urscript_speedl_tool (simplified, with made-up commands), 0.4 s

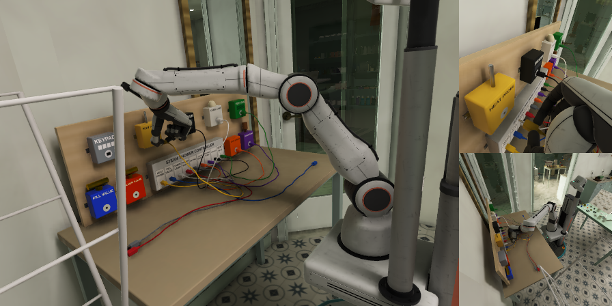R -264 259 1016, -35 91 24, 56 0 83, 2, tips 25 50 155, 26 82 156, 9 64 88, -15 61 79, -31 59 72. Base. Camera 485, -3 30 95, 99 10 0

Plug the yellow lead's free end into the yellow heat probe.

speedl(in_tool([0.015, 0.003, 0.007, 0.00, 0.03, -0.03]), a=5)
rq_move(255)
set_thumb([0.000, 0.000, 0.000])
set_index([0.000, 0.000, 0.000])
set_middle([0.000, 0.000, 0.000])
set_ring([0.000, 0.000, 0.000])
set_little([0.000, 0.000, 0.000])
set_base([0.000, 0.000, 0.000])
